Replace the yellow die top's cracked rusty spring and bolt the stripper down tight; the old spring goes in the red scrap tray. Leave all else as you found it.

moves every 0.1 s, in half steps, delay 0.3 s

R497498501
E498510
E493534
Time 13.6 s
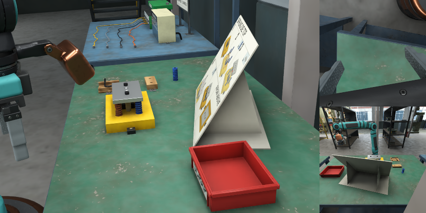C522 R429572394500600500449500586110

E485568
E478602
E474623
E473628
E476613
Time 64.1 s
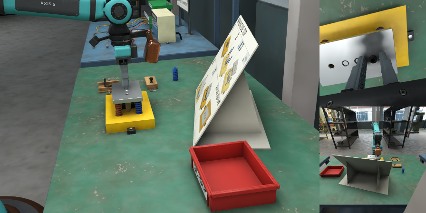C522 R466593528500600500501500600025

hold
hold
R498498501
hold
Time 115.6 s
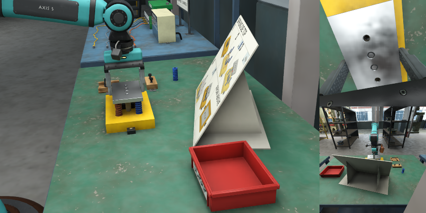C522 R467596518500600500401500488088

hold
hold
R496486501
R496484501
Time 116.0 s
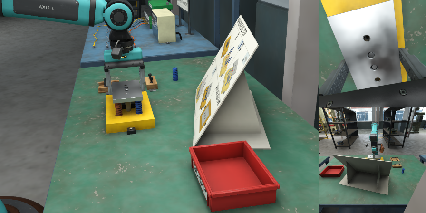C522 R467595518500600500401500488088

R496480501
R498478502
hold
R498476500
hold
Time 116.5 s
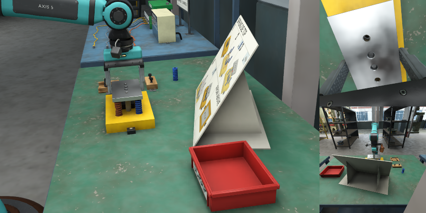C522 R467594518500600500401500488088

hold
hold
hold
hold
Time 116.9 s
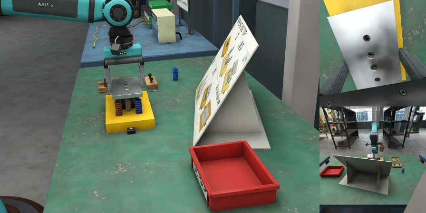C522 R467592518500600500401500488088

R498490502
R496490503
hold
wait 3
R499482494
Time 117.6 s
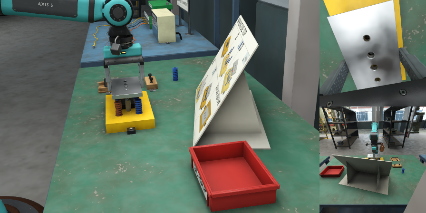C522 R467592519500600500401500488088

R500474482
R504470454
R507472428
R510478406
R511484397
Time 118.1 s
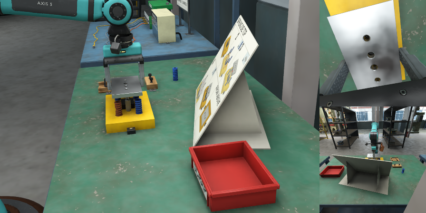C522 R467590516500600500401500488088

R510488390
R510490390
R510490390
R512488391
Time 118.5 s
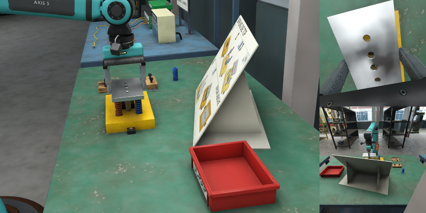C522 R469589500500600500401500488088

R512490391
R512492391
R510502390
R509512394
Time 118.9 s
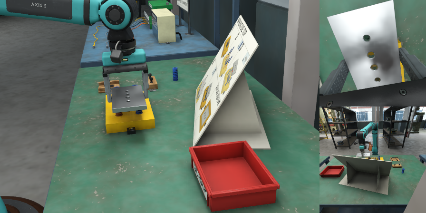C522 R472589481500600500401500488088

R510532403
R509552414
R506570434
R502582454
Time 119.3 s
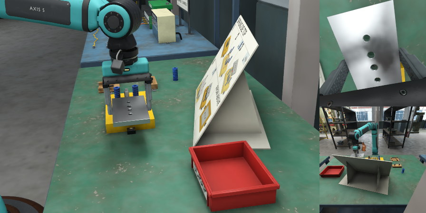C522 R474592464500600500401500488088

R501578474
R499568488
R499546496
R496528500
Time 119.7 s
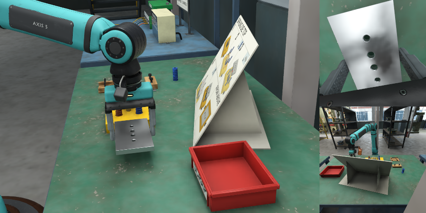C522 R475606454500600500401500488088

R496510500
hold
hold
hold
